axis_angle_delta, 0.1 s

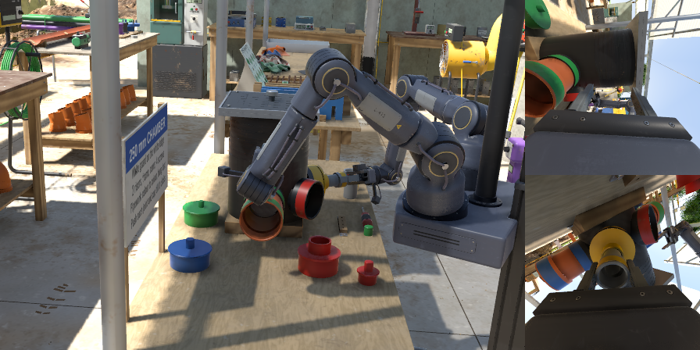R 494 -222 775, 53 85 0, -80 50 34, 51. L 495 273 955, 45 -89 0, -15 -8 98, 69. Base. Camera -326 1644 1420, 49 -82 -30, -85 -52 4

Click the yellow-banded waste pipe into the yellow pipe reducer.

right position: 0.8 1.6 0.3; rotation: 0.87 -0.30 0.38 0.8; gripper: 4.1
left position: 0.0 -0.1 0.1
base: 0.0 0.0 -0.1
